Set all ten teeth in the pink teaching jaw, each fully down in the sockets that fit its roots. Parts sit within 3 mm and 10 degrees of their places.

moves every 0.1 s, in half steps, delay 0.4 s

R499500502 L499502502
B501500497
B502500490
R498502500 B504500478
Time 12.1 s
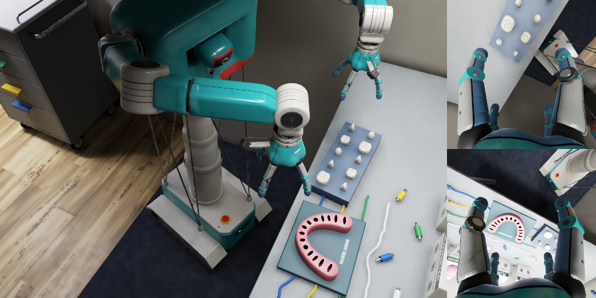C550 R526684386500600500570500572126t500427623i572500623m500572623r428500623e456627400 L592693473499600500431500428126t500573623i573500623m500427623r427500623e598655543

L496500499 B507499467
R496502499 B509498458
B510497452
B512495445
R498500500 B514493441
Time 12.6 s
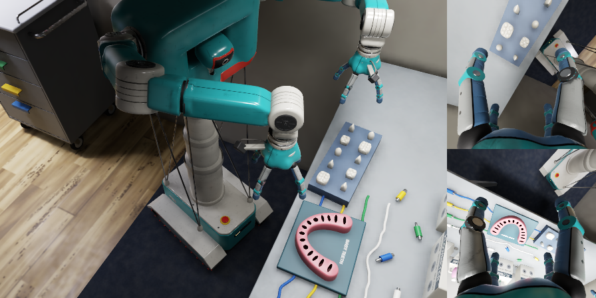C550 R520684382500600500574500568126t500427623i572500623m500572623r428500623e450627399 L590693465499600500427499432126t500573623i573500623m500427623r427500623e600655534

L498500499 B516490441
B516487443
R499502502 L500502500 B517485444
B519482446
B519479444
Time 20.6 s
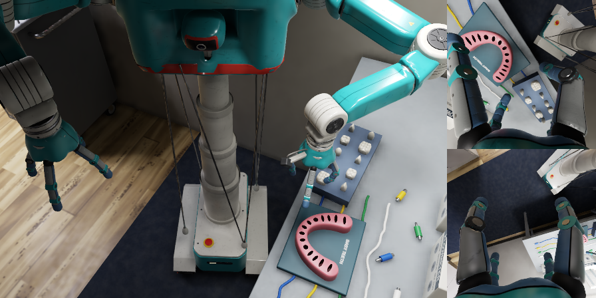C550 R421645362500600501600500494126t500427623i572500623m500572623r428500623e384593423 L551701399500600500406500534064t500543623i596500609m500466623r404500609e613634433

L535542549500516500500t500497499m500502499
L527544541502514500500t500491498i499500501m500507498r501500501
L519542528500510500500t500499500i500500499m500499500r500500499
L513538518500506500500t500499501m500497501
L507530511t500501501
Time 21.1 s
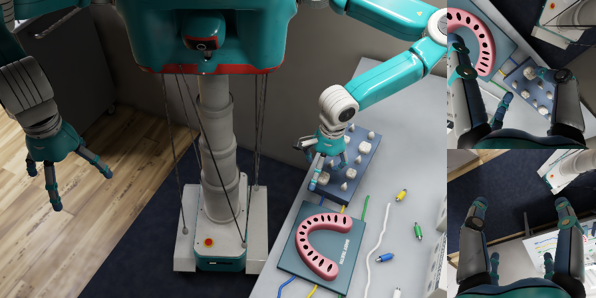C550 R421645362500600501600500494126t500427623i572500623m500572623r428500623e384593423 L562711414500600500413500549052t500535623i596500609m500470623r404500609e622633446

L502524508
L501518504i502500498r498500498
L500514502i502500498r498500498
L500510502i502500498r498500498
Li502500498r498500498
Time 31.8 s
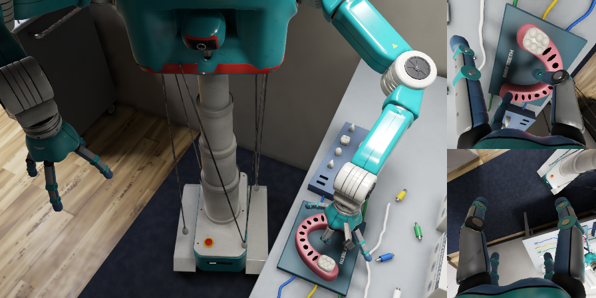C550 R421645362500600501600500494126t500427623i572500623m500572623r428500623e384593423 L566723373500600499418500443049t500531623i593500611m500469623r405500609e605647430

L548502595502544500500i502500498
L547502598502544500500i502500498
L547502598500544500500
L546502596500544502500
L548502595500544500500
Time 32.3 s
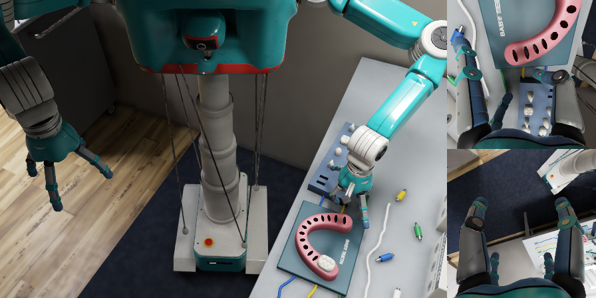C550 R421645362500600501600500494126t500427623i572500623m500572623r428500623e384593423 L578723399500600500402500481049t500531623i591500613m500469623r404500609e622639448

L548504595502544500500i504500497
L546504594502544500500
L546504594500544500500
L542506586500540500500i503500497
L537510573500532500500i503500497
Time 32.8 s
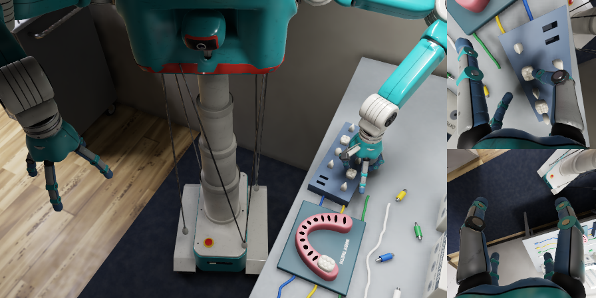C550 R421645362500600501600500494126t500427623i572500623m500572623r428500623e384593423 L591723425500600500403500524049t500531623i590500614m500469623r404500609e631625465

L525516552500520500500i503500497
L516520533i502500498
L509520518
L502518508500500500500
L500512502i502500498
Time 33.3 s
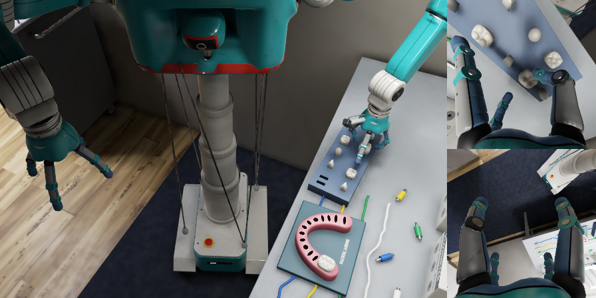C550 R421645362500600500600500494126t500427623i572500623m500572623r428500623e384593423 L601725446500600500416500554049t500531623i593500612m500469623r404500609e632613475

Li502500498
Li502500498
hold
hold
L500510500t500499500i506500495r499500500
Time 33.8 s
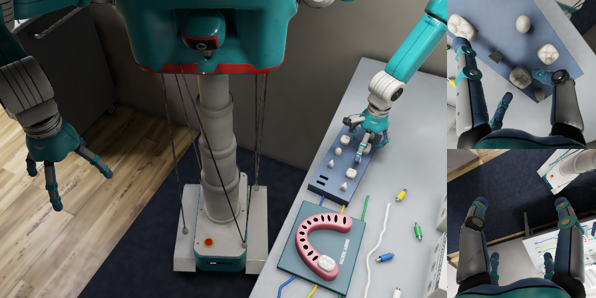C550 R421645362500600500600500494126t500427623i572500623m500572623r428500623e384593423 L602728448500600500416500554049t500531623i591500613m500469623r404500609e632615475

L500520498t500495499i505500495m500506499r500500501
L500526500t500497500i506500495m500503500r499500500
L500526502t500492500m500508500
L500522502t500498500m500501500
L500516502t500495498i501500499m500507498r501500501
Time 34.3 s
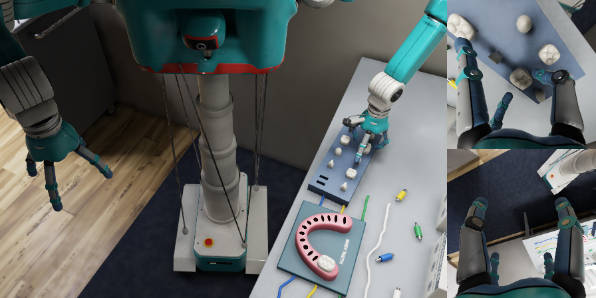C550 R421645362500600500600500494126t500427623i572500623m500572623r428500623e384593423 L602730448500600500416500554047t500530623i593500612m500469623r403500608e632617475

L500510502t500495500i501500499m500504500r500500499
Lt500497501m500503501
Lt500500501m500502501
Lt500499499m500503499
L500500500t500494497i497500503m500509496r499500499
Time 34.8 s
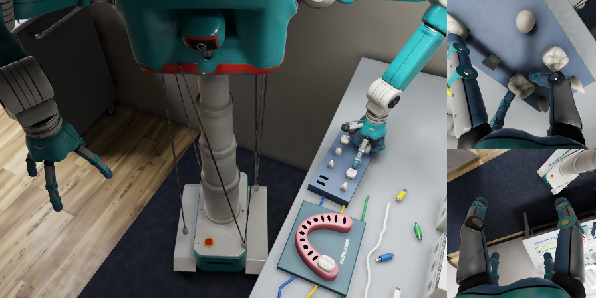C550 R421645362500600500600500494126t500427623i572500623m500572623r428500623e384593423 L602735448500600500416500554033t500523622i595500609m500477622r405500609e633622474

L500488500t500490495i495500504m500515493r502500502
L500470500500502502500i495500504r504500503
L498446499500510500500t500489496i495500504m500514494r505500504
L494430493500518500500t500490496i495500504r505500503
L488434476500528500500i495500504r505500503
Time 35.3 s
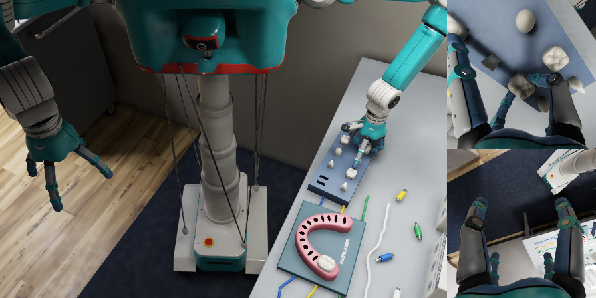C550 R421645362500600501600500494126t500427623i572500623m500572623r428500623e384593423 L602733448500600500416500554030t500522622i594500610m500479622r408500612e633621474

L479446458500536500500i494500504
L467468434502542500500i494500504r505500503
L459486417502546500500r506500503
L455498408500550500500i496500502
L452500407500550500500e489556439
